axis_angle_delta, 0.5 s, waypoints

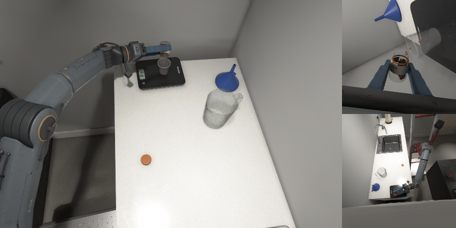R 774 -600 124, 19 -96 -19, 51 26 -82, 47. Camera 57 -417 868, 46 -16 -87, -22 -97 6

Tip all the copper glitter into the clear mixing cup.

position: -0.9 -0.1 0.0; rotation: 0.07 -0.99 -0.16 14.4; gripper: 4.4
